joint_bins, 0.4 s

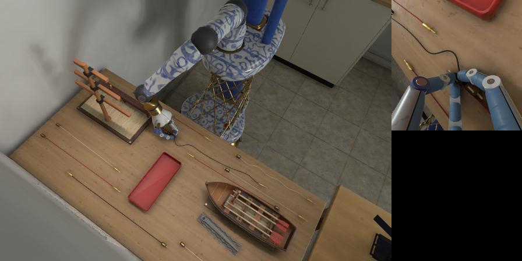R joints -10 67 -34 84 73 72 32, 576 35 15, -1 57 -82, 2 -82 -57, 8, tips 0 -11 146, 12 3 145, -12 3 145. Torso joints 588. Base. Camera 1037 388 1152, -42 -22 -88, -55 83 6

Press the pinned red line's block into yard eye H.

127 121 126 132 124 130 131 0 128 130 127 124 126 126 132 126 126 128 128 128 128
